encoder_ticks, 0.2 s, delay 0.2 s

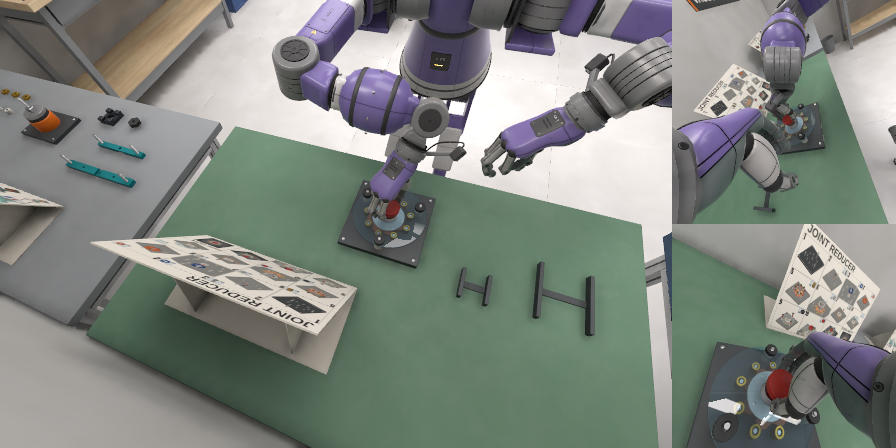R joints 113 17 -96 107 51 -102 118, 496 -5 75, 1 0 -100, 88 -48 1, 39, tips 14 18 124, 23 73 125, 6 72 124, -10 43 56. L joints 131 75 -92 123 110 -62 -19, 413 194 202, 0 0 -100, -42 91 0, 37, tips 15 -21 125, 24 -73 126, 6 -73 125, -10 -40 66. Torso joints 418. Base. Camera 877 59 696, -42 -24 -88, -36 93 -8
3328,2240,950,3271,2624,886,3391,39,14,18,124,23,73,125,6,72,124,-10,43,56,3535,2907,1003,3446,3305,1338,1829,37,15,-21,125,24,-73,126,6,-73,125,-10,-40,66,418,0,0,2048

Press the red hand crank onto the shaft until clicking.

3329,2249,947,3278,2621,902,3369,25,18,54,112,21,55,121,6,56,119,-10,43,56,3536,2905,1004,3443,3306,1337,1828,36,15,-21,125,24,-73,126,6,-73,125,-10,-40,66,417,0,0,2048
